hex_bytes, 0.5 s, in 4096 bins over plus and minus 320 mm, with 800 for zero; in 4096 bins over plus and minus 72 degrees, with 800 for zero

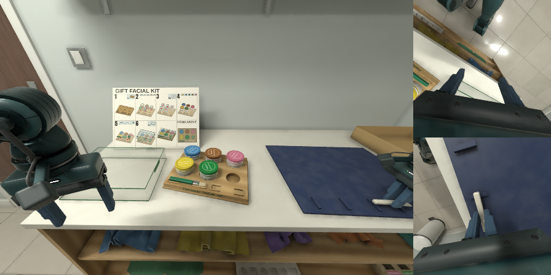R 542 365 272, 0 100 1, 5 -1 100, 11. L -246 275 181, -1 100 0, -93 -1 -37, 77. Base. Camera 399, 0 49 87, 100 0 0

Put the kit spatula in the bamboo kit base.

9E68196C47F97FE834EF38008008008008008004DE800800800
